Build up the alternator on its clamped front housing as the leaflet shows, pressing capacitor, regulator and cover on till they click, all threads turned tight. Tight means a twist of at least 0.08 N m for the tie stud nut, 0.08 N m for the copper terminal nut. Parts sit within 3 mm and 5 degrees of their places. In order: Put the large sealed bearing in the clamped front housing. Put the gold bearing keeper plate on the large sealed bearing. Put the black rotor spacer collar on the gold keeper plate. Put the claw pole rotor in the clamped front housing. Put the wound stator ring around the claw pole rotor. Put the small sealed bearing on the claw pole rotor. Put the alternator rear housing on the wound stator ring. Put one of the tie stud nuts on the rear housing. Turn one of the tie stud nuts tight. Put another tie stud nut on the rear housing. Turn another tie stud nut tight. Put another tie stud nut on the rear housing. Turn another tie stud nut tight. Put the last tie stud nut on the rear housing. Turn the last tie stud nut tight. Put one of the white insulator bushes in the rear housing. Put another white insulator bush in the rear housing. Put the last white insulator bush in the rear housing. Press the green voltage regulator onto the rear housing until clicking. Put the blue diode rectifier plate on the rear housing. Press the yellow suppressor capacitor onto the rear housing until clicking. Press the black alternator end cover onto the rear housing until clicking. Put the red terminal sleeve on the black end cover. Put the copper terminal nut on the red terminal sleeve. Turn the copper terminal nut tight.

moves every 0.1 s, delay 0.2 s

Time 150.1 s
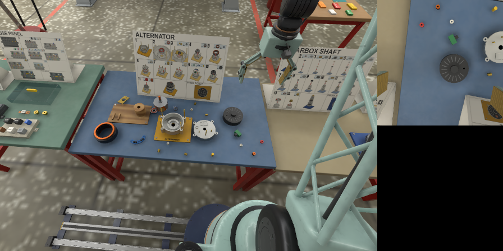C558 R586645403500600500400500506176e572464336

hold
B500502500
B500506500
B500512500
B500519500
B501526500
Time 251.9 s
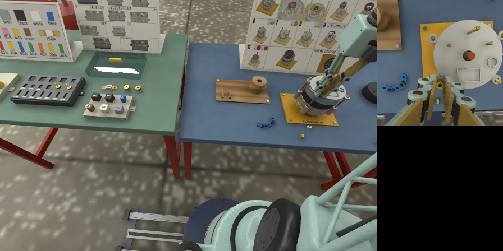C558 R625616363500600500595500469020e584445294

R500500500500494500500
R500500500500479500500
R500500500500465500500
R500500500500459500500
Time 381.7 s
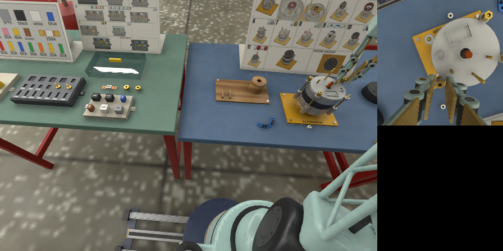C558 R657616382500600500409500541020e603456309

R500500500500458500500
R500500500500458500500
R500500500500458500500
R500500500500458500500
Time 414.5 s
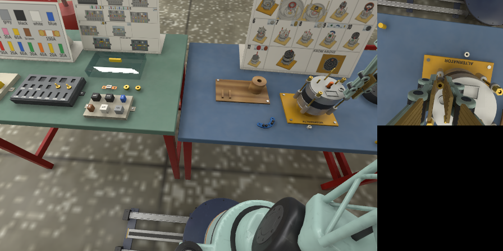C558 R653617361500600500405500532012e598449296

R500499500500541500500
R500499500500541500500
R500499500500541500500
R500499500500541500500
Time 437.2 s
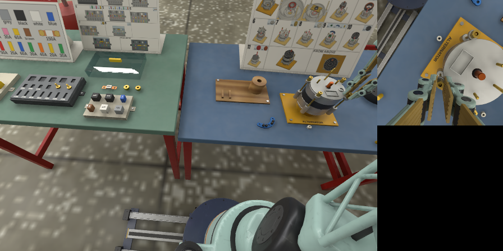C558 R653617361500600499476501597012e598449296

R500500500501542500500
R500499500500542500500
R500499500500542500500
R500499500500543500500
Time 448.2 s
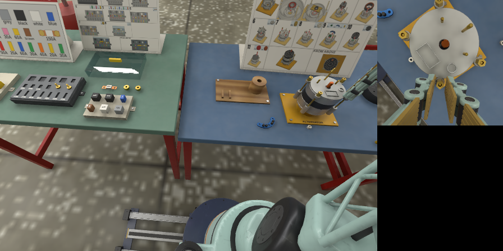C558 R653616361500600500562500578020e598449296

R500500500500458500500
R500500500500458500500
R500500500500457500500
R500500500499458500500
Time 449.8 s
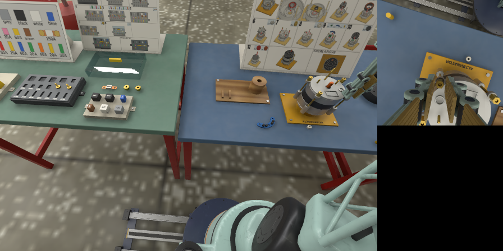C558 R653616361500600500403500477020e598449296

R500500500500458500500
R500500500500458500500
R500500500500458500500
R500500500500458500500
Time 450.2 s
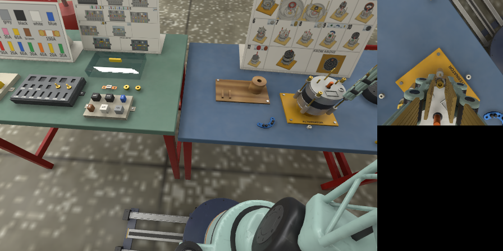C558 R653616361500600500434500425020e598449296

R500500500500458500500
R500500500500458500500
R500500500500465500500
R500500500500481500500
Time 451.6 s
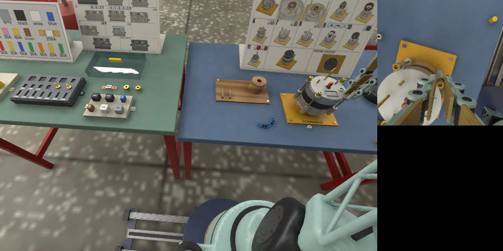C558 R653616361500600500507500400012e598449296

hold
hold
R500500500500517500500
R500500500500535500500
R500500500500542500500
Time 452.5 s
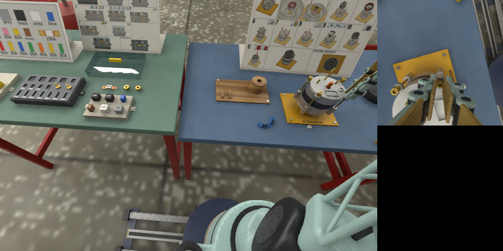C558 R653616361500600500440500420012e598449296

R500500500500543500500
R500500500500543500500
R500500500500542500500
R500500500500542500500
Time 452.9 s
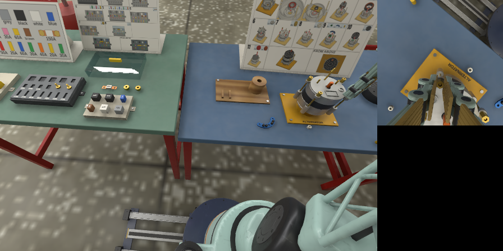C558 R653617361500600500405500470012e598449296

R500499500500542500500
R500499500500542500500
R500499500500542500500
R500499500500542500500
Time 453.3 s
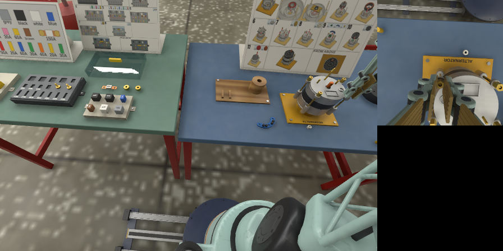C558 R653617361500600500405500531012e598449296

R500499500500543500500
R500499500500543500500
R500499500500542500500
R500499500500542500500
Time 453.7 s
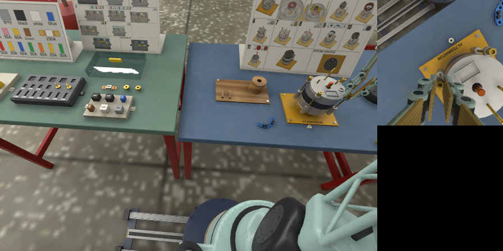C558 R653617361500600500441500581012e598449296

R500499500500542500500
R500499500500542500500
R500499500500542500500
R500499500500543500500
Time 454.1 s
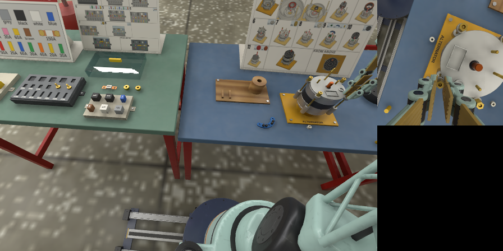C558 R653617361500600500499500600012e598449296

R500499500500542500500
R500499500500542500500
R500499500500542500500
R500499500500539500500
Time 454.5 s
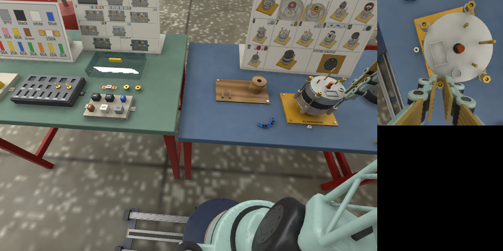C558 R653617361500600500558500582012e598449296

R500499500500534500500
R500499500500528500500
R500499500500522500500
R500499500500516500500
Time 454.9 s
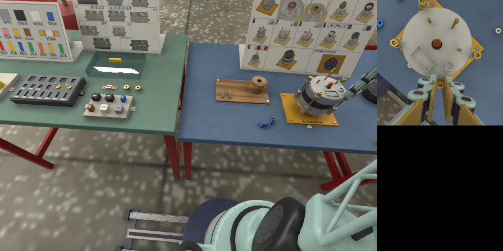C558 R653617361500600499590500544012e598449296

R500499500501512500500
hold
R500499500500503500500
hold
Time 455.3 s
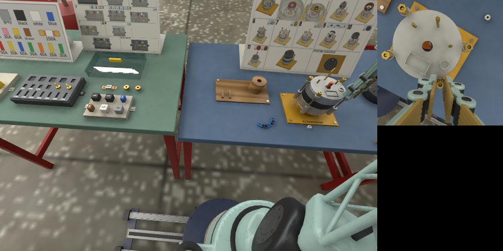C558 R653617361500600500596500529013e598449296

hold
hold
hold
hold
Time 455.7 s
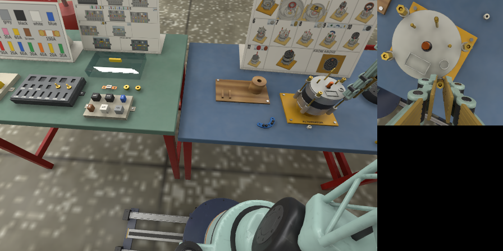C558 R653617361500600500596500528013e598449296

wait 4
R500498500
hold
hold
R500498500500501500510
R500498500500501500509
hold
hold
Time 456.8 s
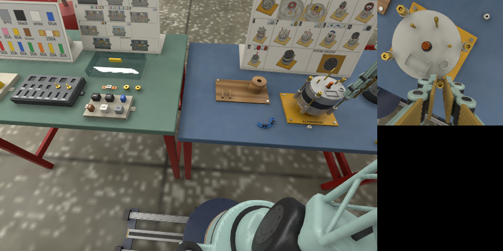C558 R653616361500600500596500528019e598449296

hold
hold
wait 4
R500501500
hold
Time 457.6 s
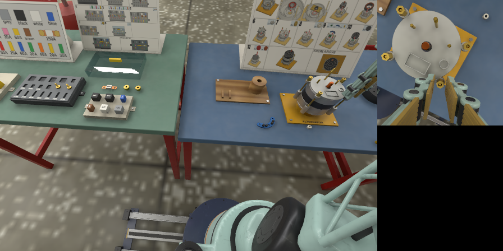C558 R653616361500600500596500527022e598449296

hold
hold
R500494500
R500488500
R497482498500501500500
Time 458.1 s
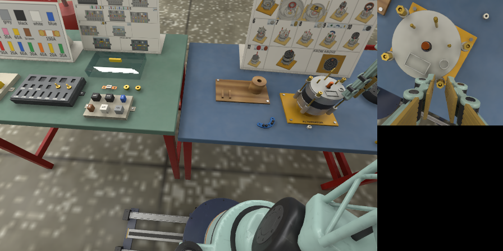C558 R653616361500600500596500527022e598449296

R493481495500503500507
R484480489500507500500
R476482483500511500500
R473492481500513500500
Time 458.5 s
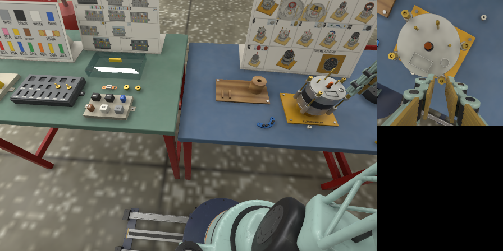C558 R650608358500600500597500522023e592446290

R473505481499513501500
R476522483499512501500
R479536485499510501500
R483549488500507501500
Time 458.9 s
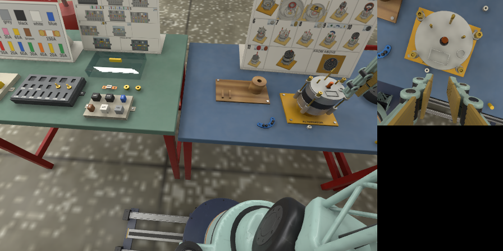C558 R640608352501600500600499506029e586442284

R488557491500505501500
R493556494500504501500
R496550497
R497540498500501500500
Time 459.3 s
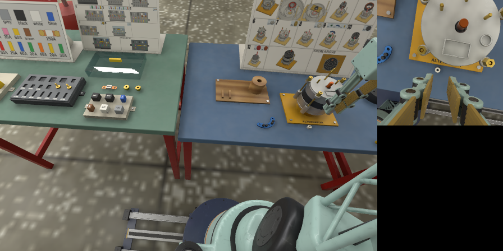C558 R633629347501600500600499496029e594448296

R499531499
R499521499
R500513500
R500505500
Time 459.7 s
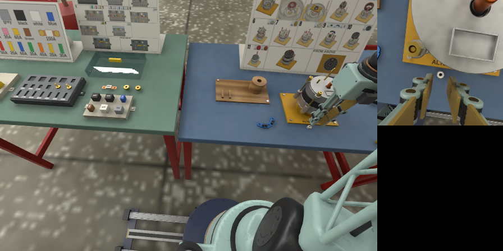C558 R632646346500600499600500494029e602455306

hold
hold
R500500500
R500501500
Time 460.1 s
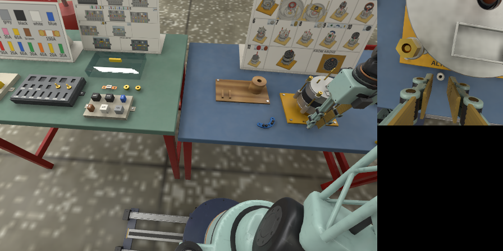C558 R633647346500600500600500494029e602455307

R500504500
R500508500
R500513501
R500516501
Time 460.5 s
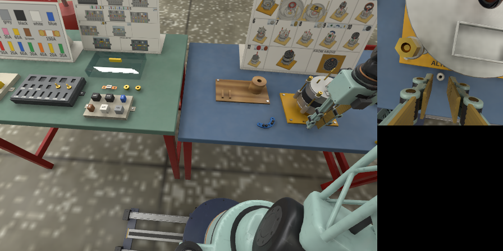C558 R633649346500600500600500494029e603456308

R500513500
R500508500500500500478
R500503500
hold
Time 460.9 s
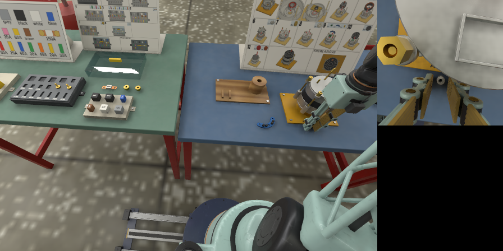C558 R633654347500600499600500494029e606459313

hold
hold
hold
hold
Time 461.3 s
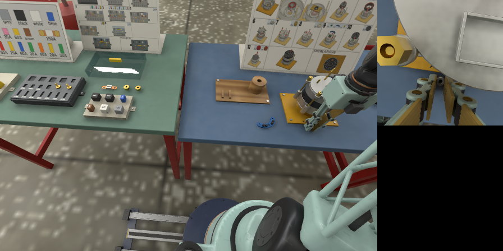C558 R633654347500600499600500494015e607460313

hold
R500494500
R500487500
R499475500
R500465501
R500451501500498501500
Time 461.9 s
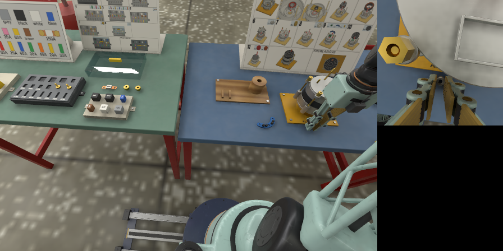C558 R633650346500600500600500494015e603456309

R500443503500496501500
R500439505499493501500
R500440508499490500500
R501442512499485501500
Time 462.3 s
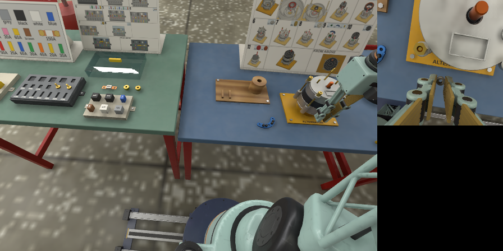C558 R632629347500600501600500498015e590446292

R500445516499480501500
R500454520499475501500
R500464523499471501500
R501477526499467501500
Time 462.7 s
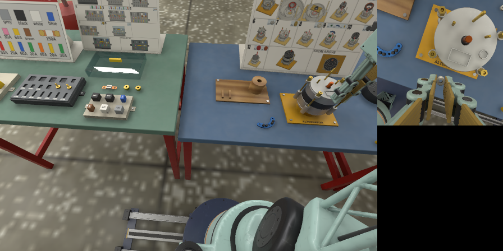C558 R632605352501600500597499522015e581441281

R501487528500464501500
R501499529500462501500
R501507528501462500500
R500514528501464500500
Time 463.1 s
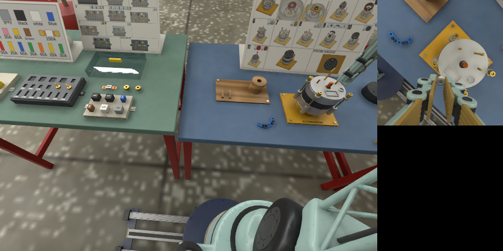C558 R633596363500600499576500565015e581442286

R500517525501466500500
R501519523501471500500
R500519519502475500500
R500517515502481500500
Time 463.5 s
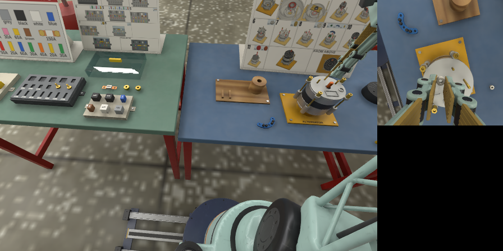C558 R633602374500600498533502594015e585446296

R500515511501486500500
R500512506501492500500
R500509502
R500505500501499500500
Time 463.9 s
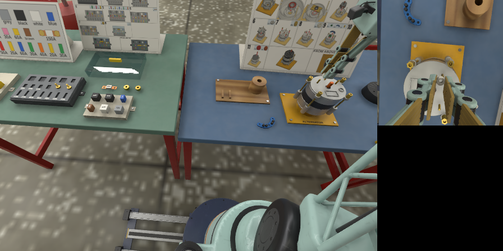C558 R633609379500600499508501600015e588449302

R500502500
hold
hold
hold
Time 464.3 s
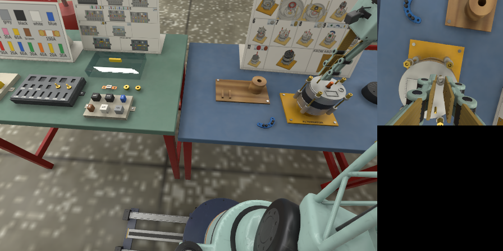C558 R633611380500600500507500600015e588449303

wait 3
R500502500
R499503500
R499505500
R500505500
R500505500
R500505500
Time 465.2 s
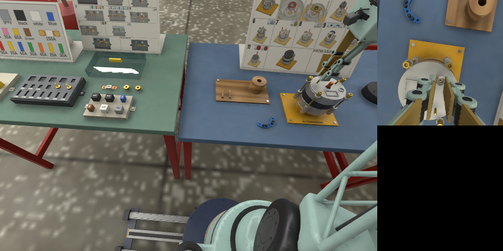C558 R633612380500600500507500600015e589450304

R500505500
R500505500
R500505500
R500505500
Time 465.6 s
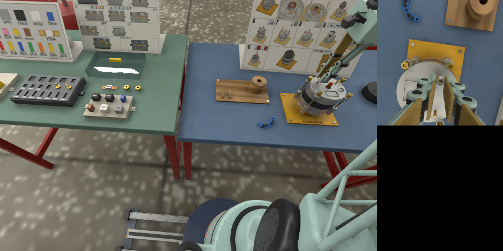C558 R633615380500600500507500600015e589450305

R500505500
R500505500
R500505500
R500504500
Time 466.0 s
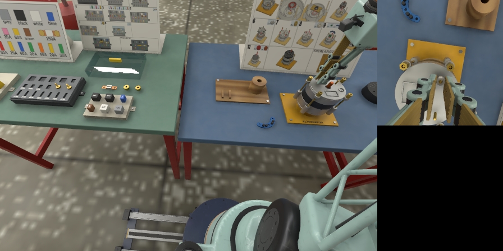C558 R633617380500600500507500600015e590451306

hold
hold
R500501500500500500510
R500501500500500500507
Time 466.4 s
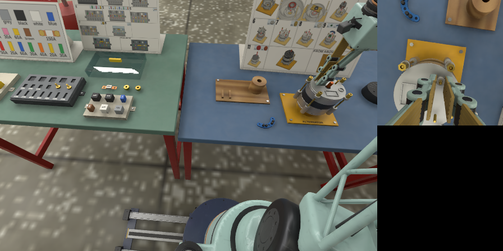C558 R633618380500600500507500600015e590451306

hold
hold
hold
hold
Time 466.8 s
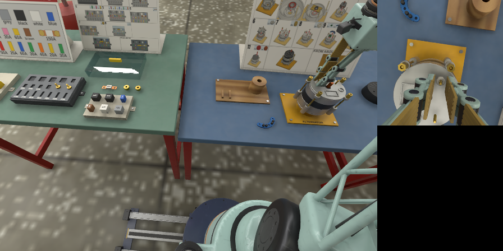C558 R633618380500600500507500600022e590451306

R500494500
R500486500
R500473500
R501463501500500500507
R502453502
R505450504
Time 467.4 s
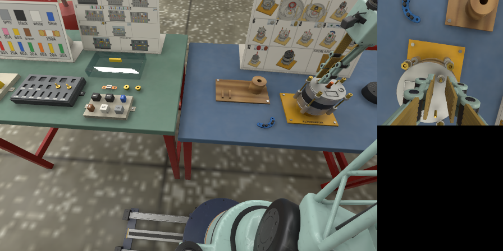C558 R633610380500600500507500600022e587448301

R509456508
R513467511
R517483516
R521497518
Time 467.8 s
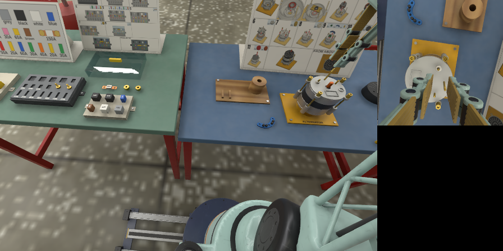C558 R635591382501600501507499600029e584445295

R527515524
R530529526
R531542528
R530549526
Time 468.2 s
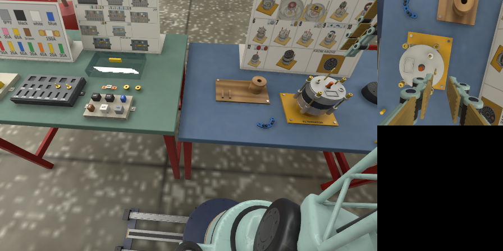C558 R645591391500600500507501600029e592451305

R528554525
R526556523502499498500
R524556521
R523556519
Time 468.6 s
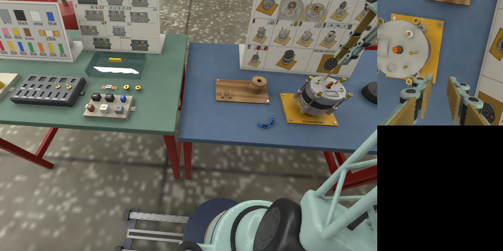C558 R657612401498600498507502600029e605464322

R519553516
R515548513
R510539509
R507532506
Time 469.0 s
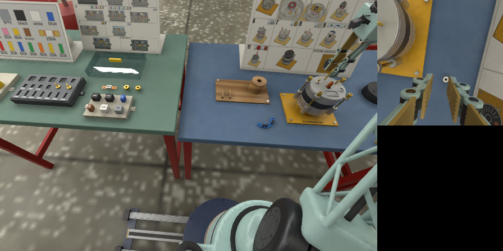C558 R665634408499600498506502600029e615477334

R504521503
R501514501
R500506501
hold
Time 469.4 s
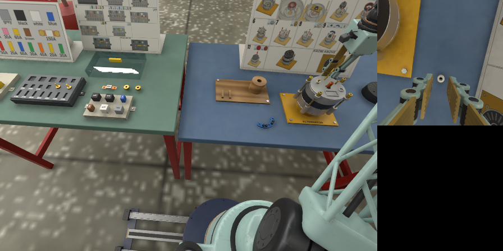C558 R668646411500600499506501600029e619483339

R500500500
hold
R500501500
R500504500
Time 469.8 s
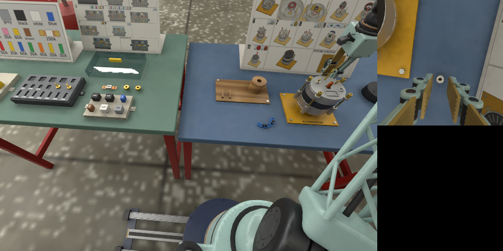C558 R668647411500600500506500600029e619483339

R500508500
R500513500
R499515500
R499514500
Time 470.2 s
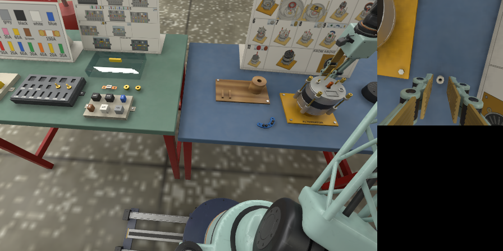C558 R668650411500600500506500600029e620484340

R500509500500500500478
hold
hold
hold
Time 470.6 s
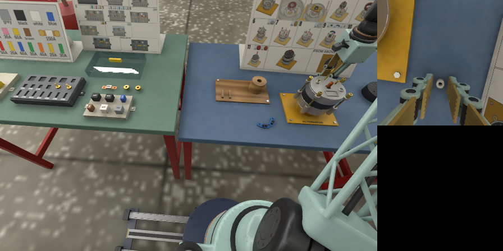C558 R668654411500600500506500600029e621486342

hold
hold
hold
hold
